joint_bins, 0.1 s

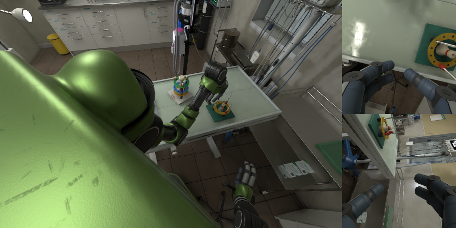R joints -25 -35 144 0 -68 1, 408 -72 197, 90 41 -17, 16 7 99, 49, tips 0 -34 145, 12 33 146, -12 33 146. L joints 10 23 114 14 -103 162, 572 283 223, -7 3 -100, 96 -26 -7, 16, tips 0 17 146, 12 -16 147, -12 -16 146. Torso joints 655. Base. Head 52 57. Camera 76 56 812, 34 43 -84, 79 -62 0

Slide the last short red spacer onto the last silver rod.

128 128 128 128 128 128 100 128 128 128 128 128 128 128 128 128 136 119 138 131 125 125 32 128 128 128 128 128 128 128 128 128 128 128 128 128 128 128
